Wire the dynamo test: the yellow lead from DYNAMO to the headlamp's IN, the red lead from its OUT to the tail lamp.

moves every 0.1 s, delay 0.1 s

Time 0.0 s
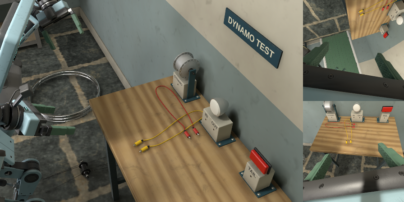C542 R438673425569555546561489422110e389696344 L424673524545568442588456517110e378688608

hold
B502498498
B506494493
B511488486
B517482479
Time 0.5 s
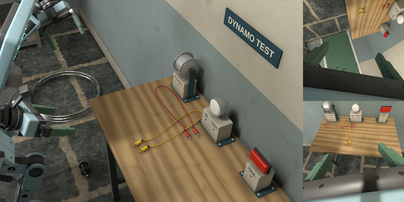C542 R438673423570555545560489421110e389696343 L426673522544568441588456516110e380688607

B522477472
B526473467
B530468462
B533465458
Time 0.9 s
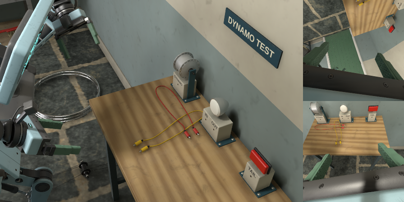C542 R446673406573555539553489416110e390696332 L442673506539568438590456508110e401688596

B534463456
B535462455
B534463456
B533464458
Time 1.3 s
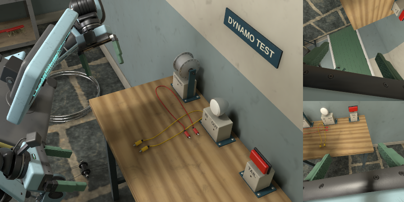C542 R454673380578555529542489410110e389696314 L464673479530568433590456496110e434688574

B531466460
B529469463
B526473467
B521478473
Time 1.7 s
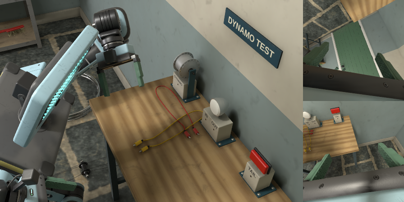C542 R458673355581555520531489406110e385696298 L480673452522568430589456485110e462688550

B516483480
B510489487
B505495494
hold
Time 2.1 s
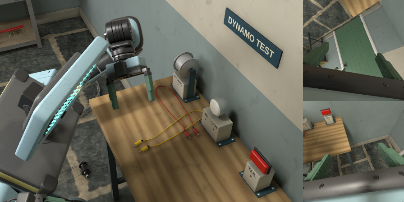C542 R460673344582555516526489404110e383696289 L486673439518568429588456481110e476688536

hold
hold
hold
L503505502499503497460
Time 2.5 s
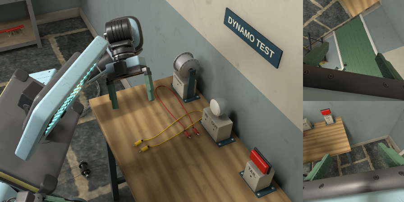C542 R459673344582555516526489404110e383696289 L486673440518568429588456481110e476688535

L506511506498507493460
L509517509496512489460
L511521511495517485500
L513524512494521481500
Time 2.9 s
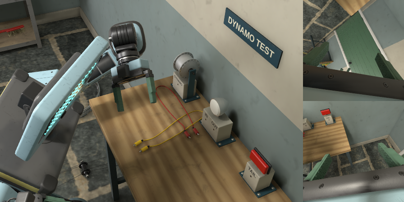C542 R459673344582555516526489404110e383696289 L489679443517563424579445472110e476694539

L513526513493524478500
L513526513492525476460
L511525513492526476460
L510523513492526476460
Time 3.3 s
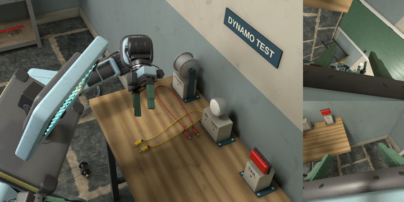C542 R459673344582555516526489404110e383696289 L494689448506550413544421457069e473713547

L509523513492526476467
L507524513492526475500
L505524513492526475500
L504523514492526476500
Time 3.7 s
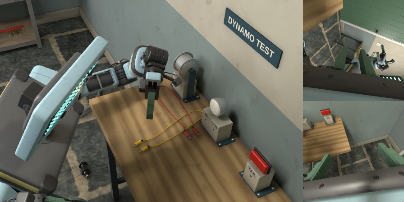C542 R459673344582555516526489404110e383696289 L497699454487540409496408461029e471729548

L503523514492526476500
L501524515493526475500
L500524516493526475500
L500524517492526475500
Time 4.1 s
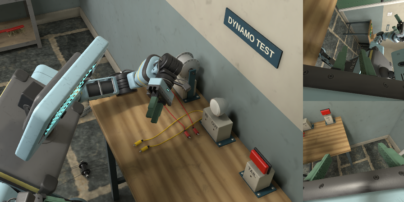C542 R459673344582555516526489404110e383696289 L499709460466537413452414482029e471740543

L499525517492527476500
L498525518493526476500e503500496
L498526519493526476500e500491506
L497526521492526475500e498486511
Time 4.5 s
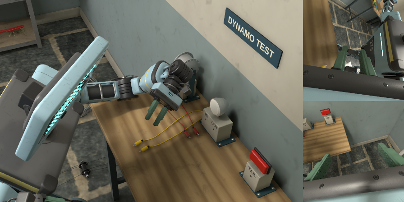C542 R459673344582555516526489404110e383696289 L498720468449543425425436516029e473743538

L497527521492526475500e497485512
L497529522492526475500e495485514
L497531523492526476500e494486514
L497533525493526476500e492486516
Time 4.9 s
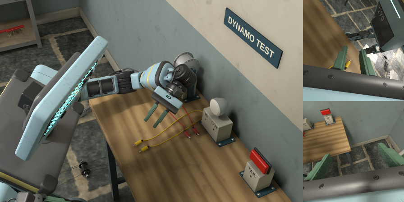C542 R459673344582555516526489404110e383696289 L497732477440554441421469552029e471738544

L498535524493525477500e489488517
L499535519494520482500e489490515
L499534512496513487500e491492512
L499526506498507493500e493496508
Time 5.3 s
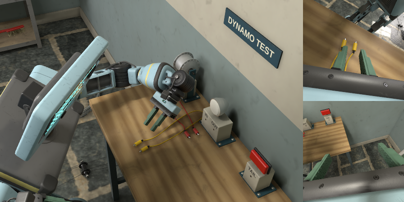C542 R459673344582555516526489404110e383696289 L496747486441566454437497577029e468733550

L500517502e497497504
L501509500
hold
L500500500
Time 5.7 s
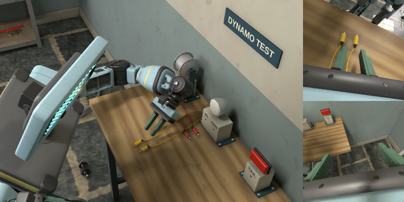C542 R459673344582555516526489404110e383696289 L496753487442568456440500580029e466731553

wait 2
L495503497
L489506494500499500500
L484508492
L482509491500499500500
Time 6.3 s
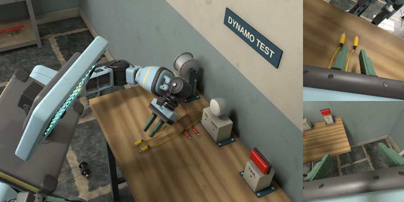C542 R459673344582555516526489404110e383696289 L494755486442568456439500579029e465732554

L484512490
L486514491
L491513494
L495509497
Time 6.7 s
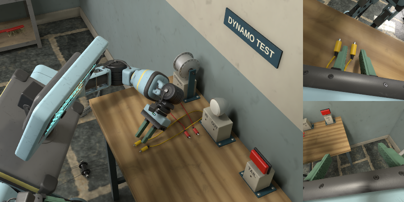C542 R459673344582555516526489404110e383696289 L487759482442568455439500579029e461734556

L498505499
hold
hold
L500500500500500500471
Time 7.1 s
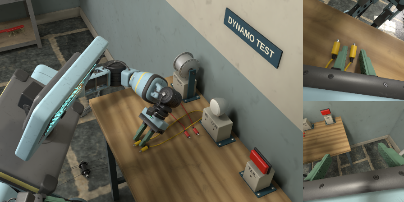C542 R459673344582555516526489404110e383696289 L486762481442568455439500579029e461735556

hold
hold
hold
hold
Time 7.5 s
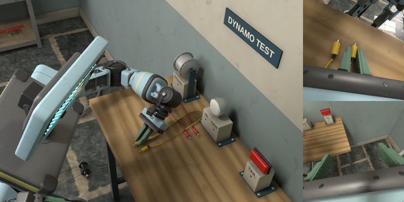C542 R459673344582555516526489404110e383696289 L486762481442568455439500579012e461735556

hold
L501493499500497500500
L501484499500494500500
L502474501499488500500
L504470504499483500500
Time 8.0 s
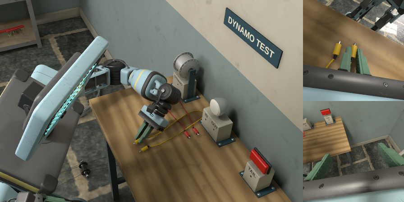C542 R459673344582555516526489404110e383696289 L486757481445568452434500575012e460734557

L507474510499477501500
L509482516499472501500
L510488521499470500500
L511491523500469500500
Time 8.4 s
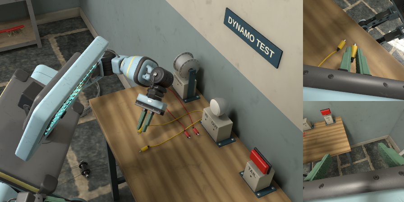C542 R459673344582555516526489404110e383696289 L489748486466568435411500546012e450728565

L512493524499469500500
L512493524499469500500
L511493525499470500500
L511494526499470500500
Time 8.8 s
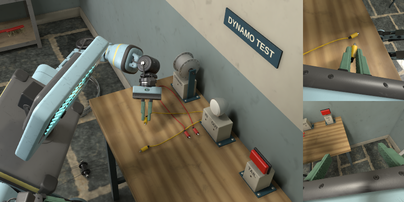C542 R459673344582555516526489404110e383696289 L494744496499567426400500502012e432718575

L511496526499470500500
L512496527500469500500e462477503
L512497528500469500500e464480501
L511498528499469499500e468480498
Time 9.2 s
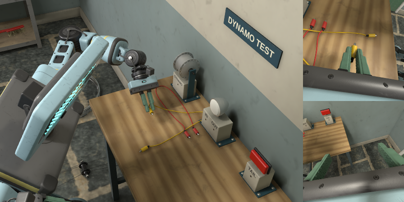C542 R459673344582555516526489404110e383696289 L499743507531566432409500458012e415706577

L510500528499470499500
L510500529500470500500
L509501528500471500500
L508502525500473500500
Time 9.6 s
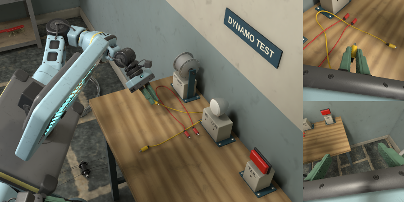C542 R459673344582555516526489404110e383696289 L504743519558566452437500423012e403697576

L506503524499475500500e495475492
L506504522499477500500e497490497
L506504523500477499500e499502500
L506505526500474500500
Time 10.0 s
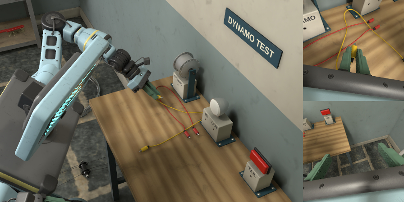C542 R459673344582555516526489404110e383696289 L507744529571566476468500405012e400688573

L507505529500470500500
L508504530500469499500
L508505530500470499500
L511507527500473499500
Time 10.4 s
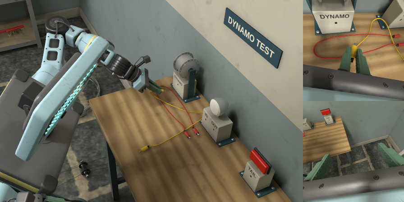C542 R459673344582555516526489404110e383696289 L510746541576565507510500400012e402694575

L516508522500478499500
L516508515500485500500
L512507510500490500500
L507503505
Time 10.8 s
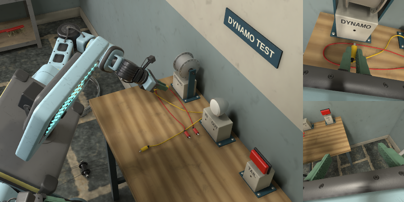C542 R459673344582555516526489404110e383696289 L516749550571564528537500407012e413703577

L503501502
hold
hold
L506501502499499502500
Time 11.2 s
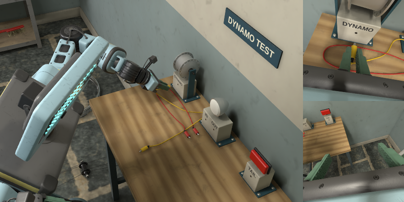C542 R459673344582555516526489404110e383696289 L517750551571564530540500408012e415705577

L512501505499498504500
L514501506499498504500
L513501506499499502500
L511500505
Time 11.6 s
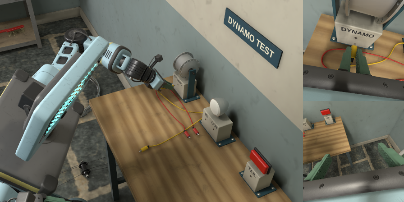C542 R459673344582555516526489404110e383696289 L521750553567568531542500409012e420709577

L509499504
L507500503
L506500503
hold
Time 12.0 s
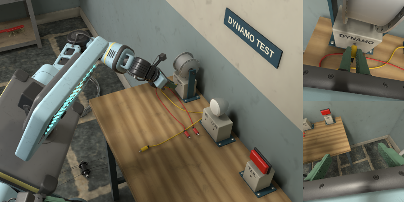C542 R459673344582555516526489404110e383696289 L525750554567568530542500409012e422712577

hold
hold
L505500502
L507500503
L509500504
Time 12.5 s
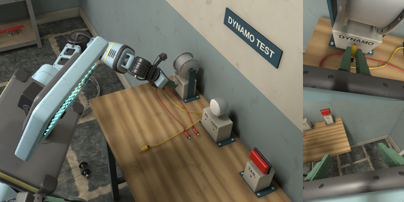C542 R459673344582555516526489404110e383696289 L525750554566569530542500409012e423712577

L508501503
L506501502
L506501502500500500500
hold
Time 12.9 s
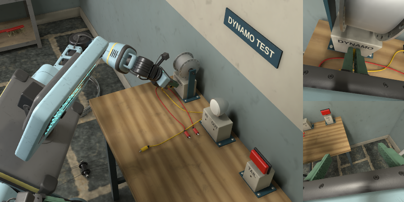C542 R459673344582555516526489404110e383696289 L527750555566568531542500409005e424714576

hold
L504501502
L502501501
L500501500
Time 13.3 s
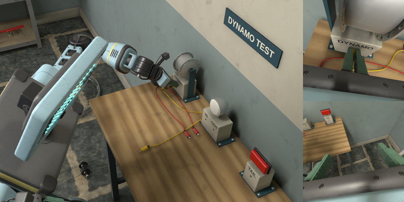C542 R459673344582555516526489404110e383696289 L527750555566569531542500409005e425714576

L499501499
hold
hold
hold
